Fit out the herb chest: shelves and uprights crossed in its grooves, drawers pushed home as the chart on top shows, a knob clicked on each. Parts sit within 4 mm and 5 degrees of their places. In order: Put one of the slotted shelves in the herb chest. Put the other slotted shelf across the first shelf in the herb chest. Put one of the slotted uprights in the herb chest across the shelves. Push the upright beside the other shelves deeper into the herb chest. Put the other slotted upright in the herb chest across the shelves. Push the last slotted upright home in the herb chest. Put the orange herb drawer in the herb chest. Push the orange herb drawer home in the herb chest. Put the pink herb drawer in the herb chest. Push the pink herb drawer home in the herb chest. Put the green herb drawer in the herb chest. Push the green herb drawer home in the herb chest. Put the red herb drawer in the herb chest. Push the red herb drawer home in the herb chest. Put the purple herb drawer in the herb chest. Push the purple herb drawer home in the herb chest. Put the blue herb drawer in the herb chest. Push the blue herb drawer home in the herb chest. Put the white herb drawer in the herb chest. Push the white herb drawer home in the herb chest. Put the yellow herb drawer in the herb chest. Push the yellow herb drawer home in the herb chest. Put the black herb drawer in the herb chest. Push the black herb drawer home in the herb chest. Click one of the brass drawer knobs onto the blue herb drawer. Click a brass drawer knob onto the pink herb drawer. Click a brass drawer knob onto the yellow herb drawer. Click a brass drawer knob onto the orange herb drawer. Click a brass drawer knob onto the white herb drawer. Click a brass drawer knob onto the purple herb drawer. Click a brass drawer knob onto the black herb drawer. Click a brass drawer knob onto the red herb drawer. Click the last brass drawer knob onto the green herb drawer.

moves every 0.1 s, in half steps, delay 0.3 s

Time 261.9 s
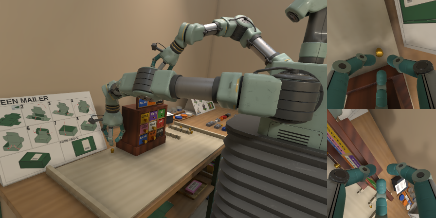C514 R495518489447576538521468592021t500481646i517509646m484509646e589458494 L452596462499599514411493544023t500519647i517490647m483490646e495520400

L504540498t500495500i496503500m503502501
L504536498
L503526497t500495500i495503500m504502500
L504514498t500495500i495502500m505503500
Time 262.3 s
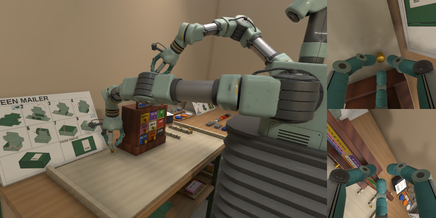C514 R495518489447576539521468592021t500482646i517509646m484509647e589458494 L452602462499599514411493544023t500519647i517490647m483490646e496524401

L504504498t500500499i495502500m501500500
L504502498t500496498i494503497m507504497
Lt500491495i488507492m513507492
Rm492501502 Lt500487493i484509489m518510489
